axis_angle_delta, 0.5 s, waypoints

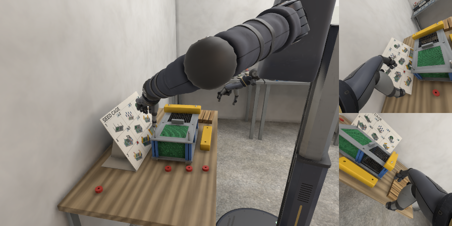R 312 -309 196, 24 6 -97, 93 26 24, 74, tips 15 2 124, 24 92 125, 6 91 125, -10 40 66, -22 39 60. L 502 250 290, 17 -17 -97, -70 67 -24, 74, tips 15 -2 124, 24 -91 125, 6 -91 125, -10 -41 66, -22 -39 59. Base. Camera 62 910 647, 43 -81 -40, -89 -46 -3

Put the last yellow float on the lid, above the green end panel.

right position: 6.9 11.9 -11.7; rotation: -0.19 0.92 -0.34 4.5; gripper: 7.5; thumb: 0.0 0.0 0.0; index: 0.0 0.0 0.0; middle: 0.0 0.0 0.0; ring: 0.0 0.0 0.0; little: 0.0 0.0 0.0
left position: 0.0 0.0 0.0; gripper: 7.5; thumb: 0.0 0.0 0.0; index: 0.0 0.0 0.0; middle: 0.0 0.0 0.0; little: 0.0 0.0 0.0
base: 0.0 0.0 0.0
